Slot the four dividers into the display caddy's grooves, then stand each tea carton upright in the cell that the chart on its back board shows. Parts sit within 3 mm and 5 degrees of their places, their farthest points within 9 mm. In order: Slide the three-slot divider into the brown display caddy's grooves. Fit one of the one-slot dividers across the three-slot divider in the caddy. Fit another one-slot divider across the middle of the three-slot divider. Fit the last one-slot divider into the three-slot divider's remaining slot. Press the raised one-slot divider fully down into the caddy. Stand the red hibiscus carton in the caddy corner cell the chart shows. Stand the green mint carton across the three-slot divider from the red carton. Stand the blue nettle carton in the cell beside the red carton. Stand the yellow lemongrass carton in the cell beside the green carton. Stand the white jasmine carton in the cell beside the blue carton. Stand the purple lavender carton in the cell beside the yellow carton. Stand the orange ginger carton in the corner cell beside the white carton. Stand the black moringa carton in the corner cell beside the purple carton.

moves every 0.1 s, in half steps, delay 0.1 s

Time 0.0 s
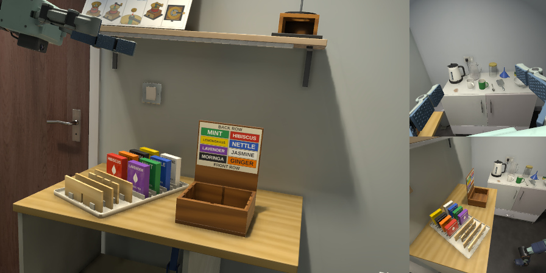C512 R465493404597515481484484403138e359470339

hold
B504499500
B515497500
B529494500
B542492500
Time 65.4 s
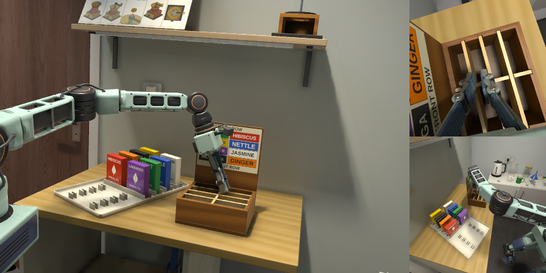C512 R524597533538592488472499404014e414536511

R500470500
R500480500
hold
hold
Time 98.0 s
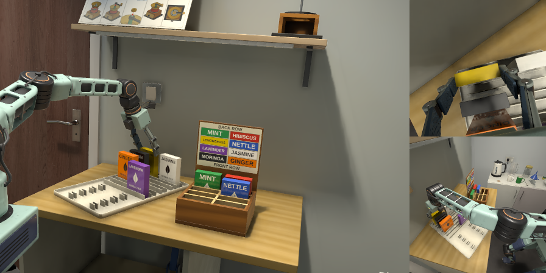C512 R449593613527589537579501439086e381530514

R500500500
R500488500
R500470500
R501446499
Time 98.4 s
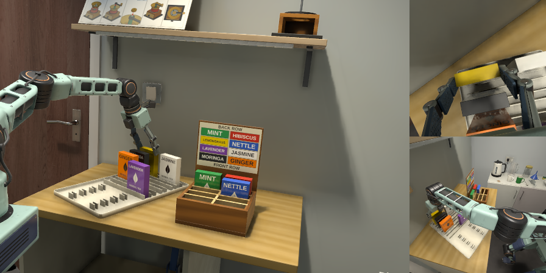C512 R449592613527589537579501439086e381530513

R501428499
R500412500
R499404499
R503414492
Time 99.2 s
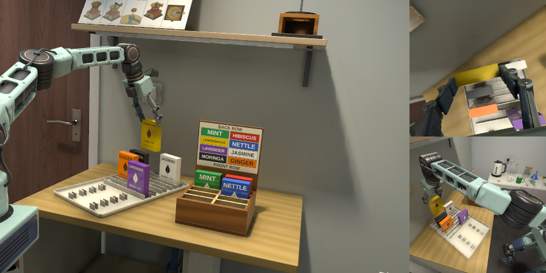C512 R452560603527589537580501440086e381512507

R533486400497484500500
R535496398497482500500
R538498398499482499500
R540500399499482499500e497454467
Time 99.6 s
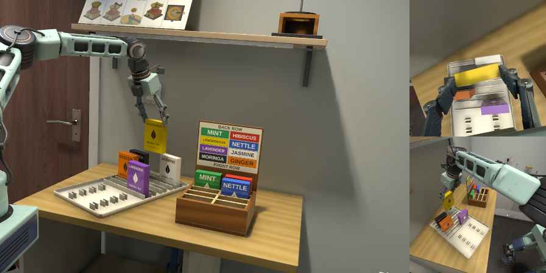C512 R460557581522589541588501452086e375498499

R542504403497482500500
R546508405497482500500
R550508403497482500500
R553510406497482500500
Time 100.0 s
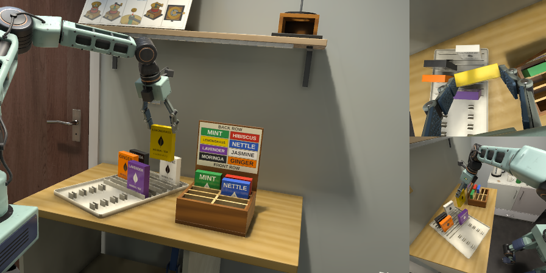C512 R470559559517589543593500464086e379489492

R555514409497484500500
R561516415497490500500
R569516421497494500500e554496497
R577520430e563508505
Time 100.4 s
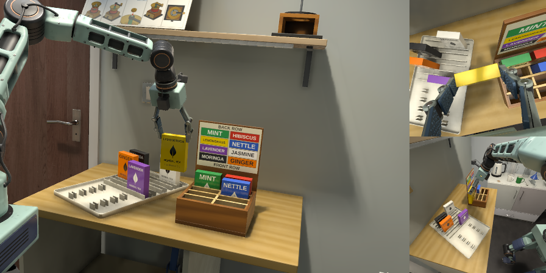C512 R484562540513589544596499473086e391484488

R582526445e569516508
R587530465e576528512
R583530484e576536515
R562526500
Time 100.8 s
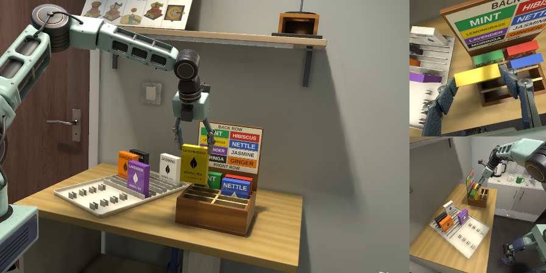C512 R503568532512589543596500473086e408490491

R538516506
R515506505
hold
hold
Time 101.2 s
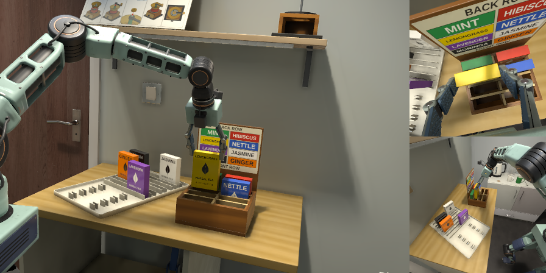C512 R508570533512589543596500473086e413493492

R500500500
hold
R500506500501500499500
R499516501
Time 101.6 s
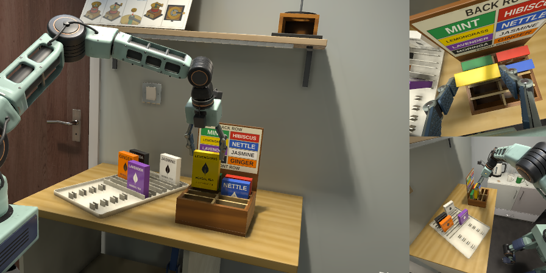C512 R508570533513589544596499473086e412493492

R500528503503502500500
R500540503
R500550500
R500552500
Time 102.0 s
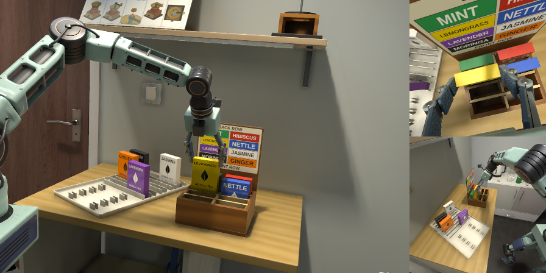C512 R507579534513588545596500472086e413495493

R500550500
R500546500
R500532500
R500520500
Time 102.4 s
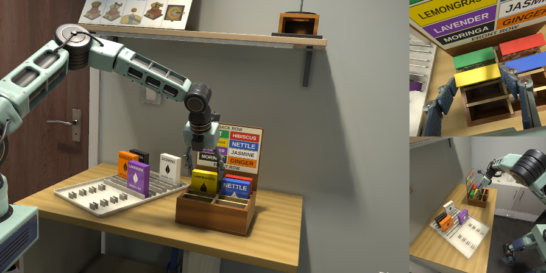C512 R508589534513588545596500472086e415498495

R499510499
hold
hold
R500498500500498500504
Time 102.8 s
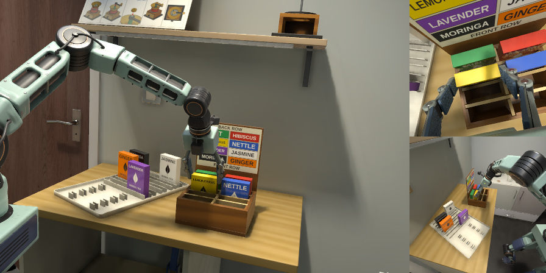C512 R507590534513588545596500472086e415499495

hold
R500498500500500500500
R500488500
R500474500e492496500
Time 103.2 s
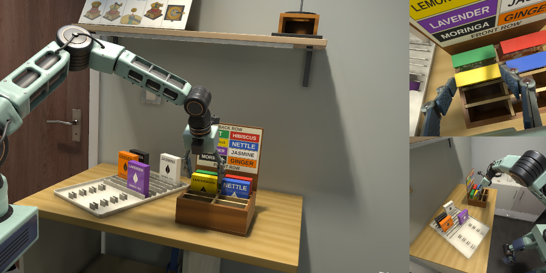C512 R507589534513588545596499473090e415498495

R500460500
R497454503
R487454512
R471464521500500500512
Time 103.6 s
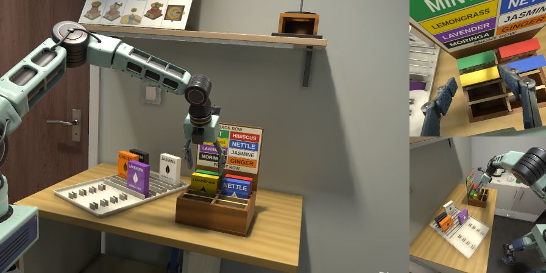C512 R506579535513588545596499473090e412495494

R447478540500506500500
R427492553500512500500
R418502564500516500500
R422506566500518500500
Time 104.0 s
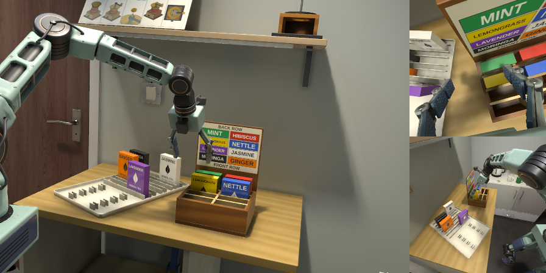C512 R492577545517588544594499465102e397492495

R427508574500518500500e422520522
R434506582500520500500
R446504592499520501500
R461500594500518500500
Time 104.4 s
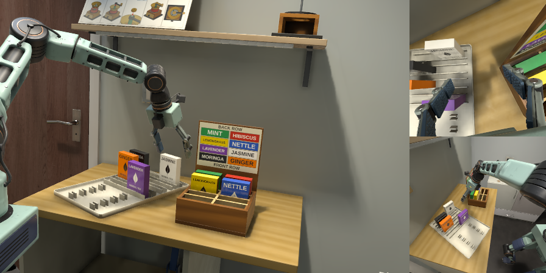C512 R477578563523589540588499452102e382498500

R472500601500518500500
R482502602501518501500
R492514599501516501500
R500524584501510499500
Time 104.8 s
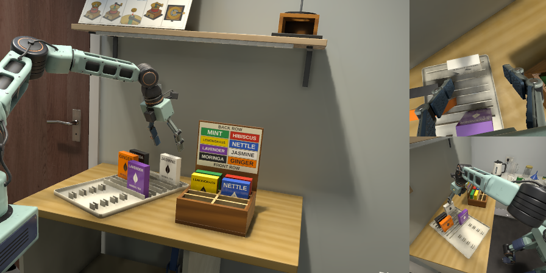C512 R472579585527589536580500440102e383511507

R501524561503504500500
R501520534
R502510514503500500500
hold
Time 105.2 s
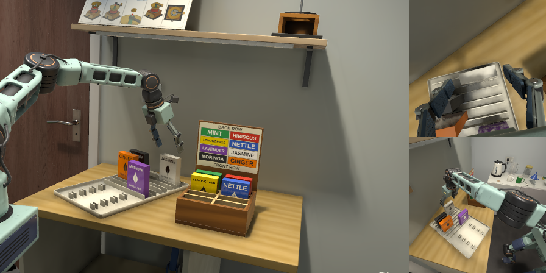C512 R472584594528589536579500439102e387518510

hold
hold
R503506500
R503514500
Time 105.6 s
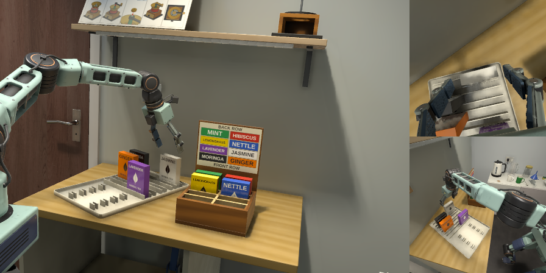C512 R472584594528589536579500439102e387518510

R504524502
R504532504
R504536504
R504534504
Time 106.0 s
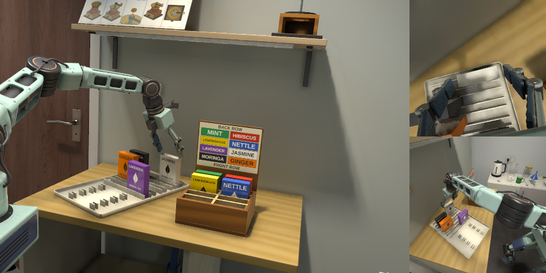C512 R473590595528589536579500439102e388521511

R503526503
R500516503
R499508501
hold
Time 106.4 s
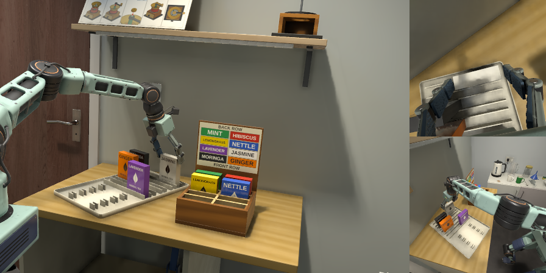C512 R473595595528589536579500439102e388523512

hold
R501500499500500500485
hold
hold
hold
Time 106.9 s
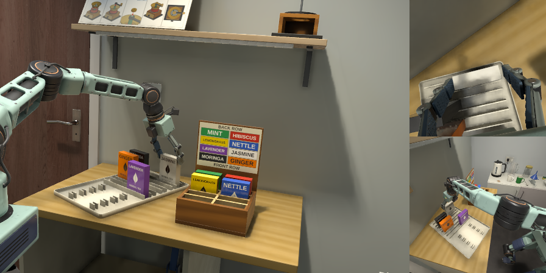C512 R474595595528589536579500439089e388523512

R500500500500500500495
hold
R500498500
R500486500
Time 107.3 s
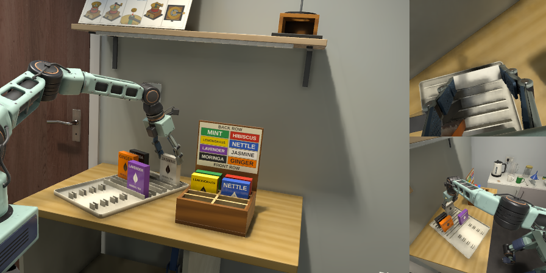C512 R474595595528589536579500439086e388523512

R500468500
R497446500
R497428497
R497414484500496500500
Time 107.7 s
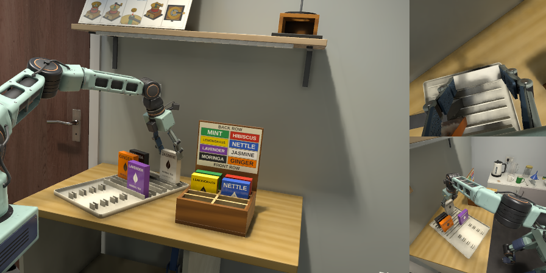C512 R473586595528589537579500439085e388518510

R496406469500492500500e491448478
R497416443499488501500e483440472
R500430422499486501500e478432463
R506450408500484500500e481432461
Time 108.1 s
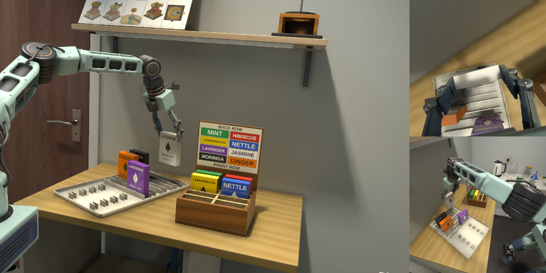C512 R473567586525589538583500445085e384505504

R515464400500484500500
R526476398499484501500
R535484398499484501500
R542490400499484501500
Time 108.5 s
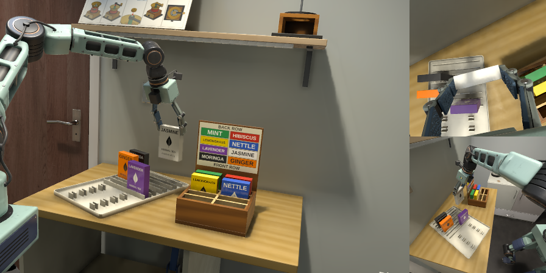C512 R477559564521589542590500455085e385491494

R549494405497484500500
R555498409497484500500
R561500412499484501500e560486483
R569502416499488501500
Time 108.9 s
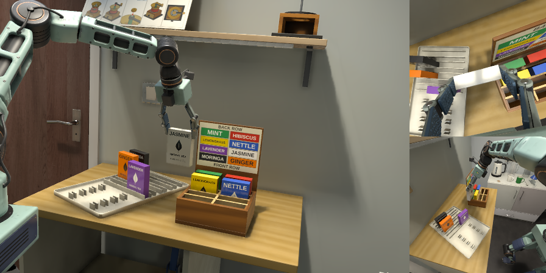C512 R488558544515589544594500467085e396485488

R575506422497490500500
R579508429
R584512435
R589520444
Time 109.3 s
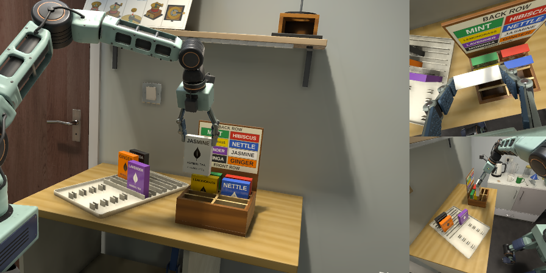C512 R505559527512589544596500473085e412487486

R589530452
R585540466
R576544480e574550498
R553540493e550542501
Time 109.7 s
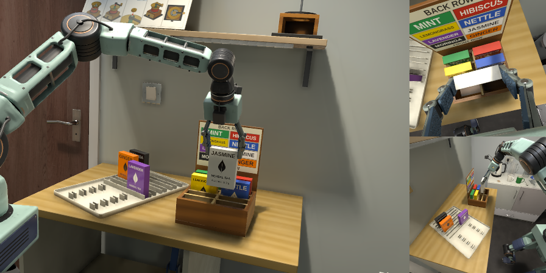C512 R524567518512589544596500473085e430496485

R530530500e527526503
R511512503
hold
R499500501
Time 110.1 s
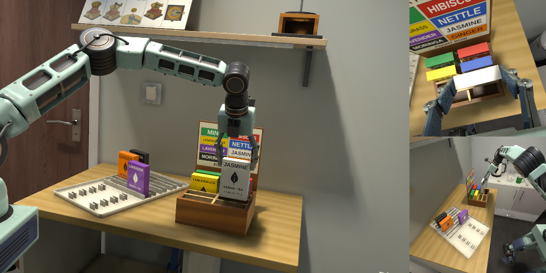C512 R530572517512589544596500473085e434500485

hold
R500500500
R500506500
R500514503503500500500
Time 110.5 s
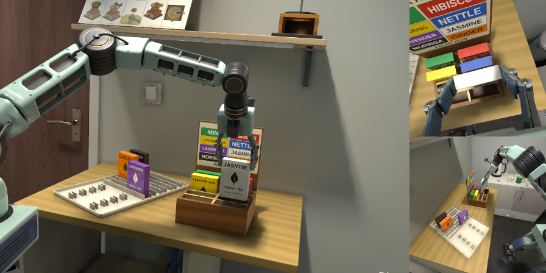C512 R530572518513589544596500473085e434500485

R498530504
R500542500
R500548500
R500552500
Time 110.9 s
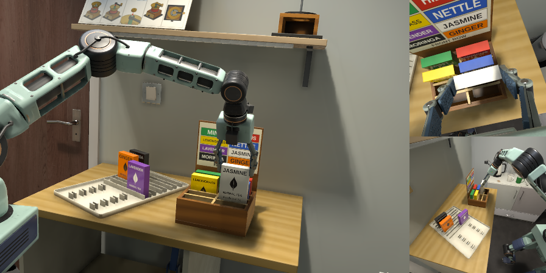C512 R530579518513588545596500473085e435502486

R500550500
R500546500
R500534500
R500520500
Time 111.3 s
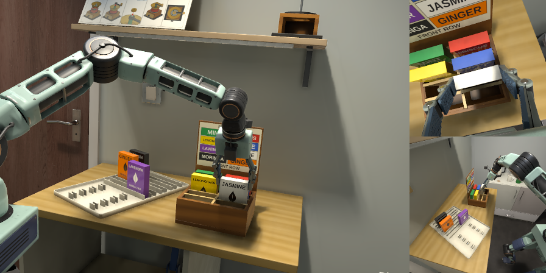C512 R530590518512588545596500473085e436505488

R500508500
hold
hold
R500500500501500501513
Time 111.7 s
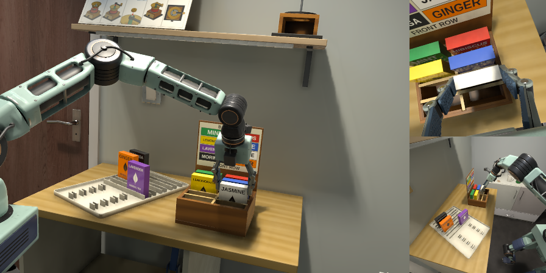C512 R530592518513588545596500473085e437506488

hold
hold
hold
R500498500
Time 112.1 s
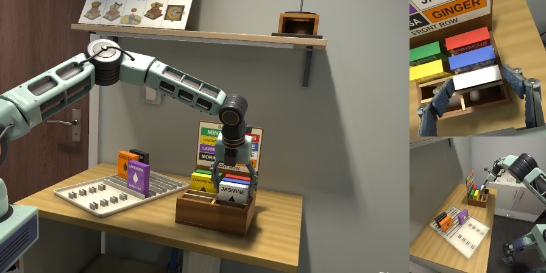C512 R530592518512588546596501473099e437506488

R499488499
R497474500
R494462503
R488460508
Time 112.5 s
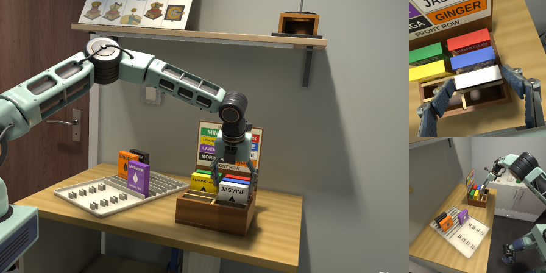C512 R530588518512588546596501473099e436503487

R464468519
R435478532500502500503e437470520
R416486541500506500500e415468526
R410492547497512500500
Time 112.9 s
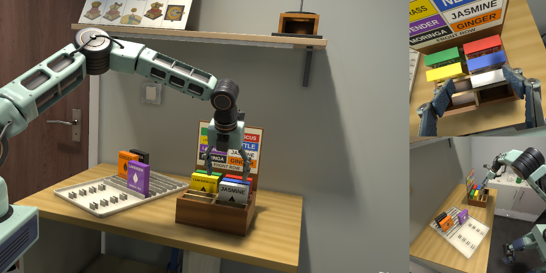C512 R520582523513588546596501471101e423497490

R408498548497516500500
R407500546499516501500
R407500546497518503500
R407500546497518503500
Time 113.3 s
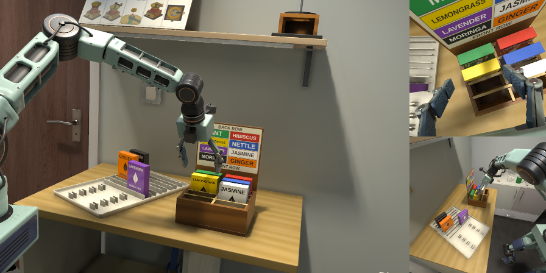C512 R499581533518589543592500460102e401491493

R407500549496518501500e402498508
R407500549496518501500e402506508
R407500549499518501500e405510502
R407498549499518501500
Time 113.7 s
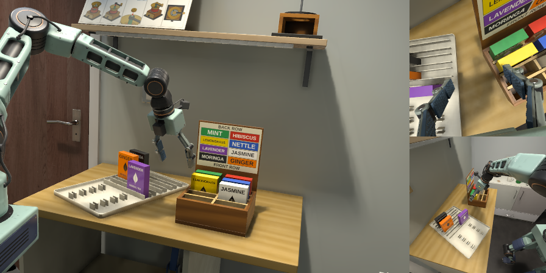C512 R478581544523590537585500447102e379491494

R407498549499514501500
R410498549499508501500
R416504547499504501500
R423508546
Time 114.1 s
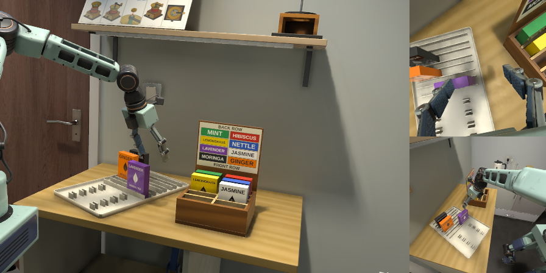C512 R458581554526590534580500440102e362495492

R445512534
R469514520
R488510508
hold
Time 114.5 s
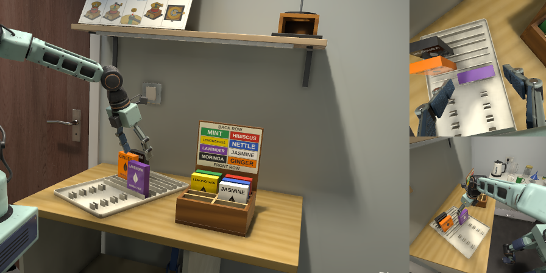C512 R447583561526591534579500439102e356497492

hold
R500500500
hold
R500504500
R501512501
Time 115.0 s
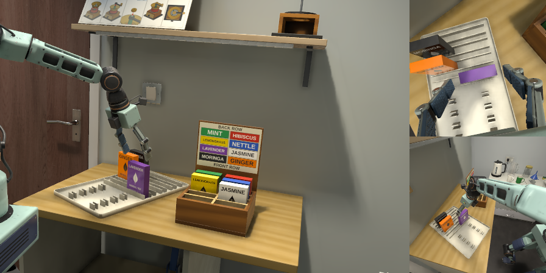C512 R447583561526591534580500440102e357497492

R500522503500502500500
R501530504500504500500e495518513
R501532504e499518514
R503532503e502514511
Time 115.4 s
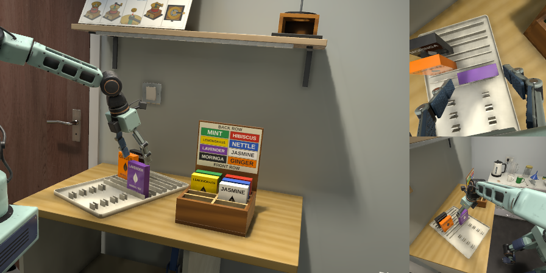C512 R447589561526591533579500438102e357501495

R503524503e504510507
R501514501e501506504
hold
R500502500
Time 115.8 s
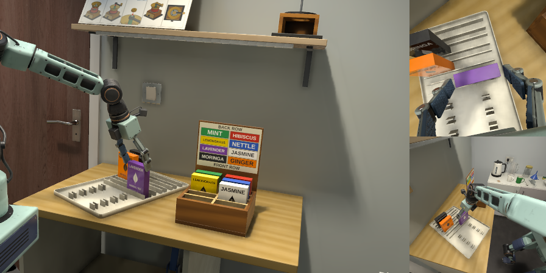C512 R447593562526591533579500438102e357502496

hold
R500500500501500499486
hold
hold
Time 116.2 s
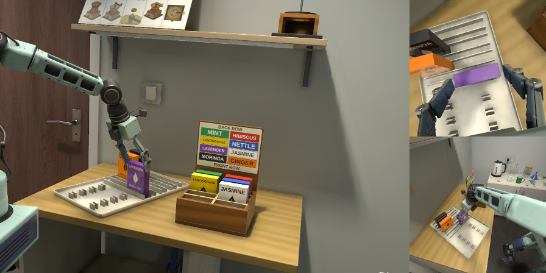C512 R447593562527590534579500438099e357502496

hold
hold
hold
R500500500499500501495
hold
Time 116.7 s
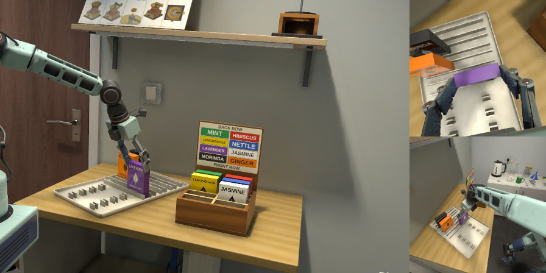C512 R447593562526590534579500438088e357502496

R501500501500500500500
hold
R500494500
R500482500
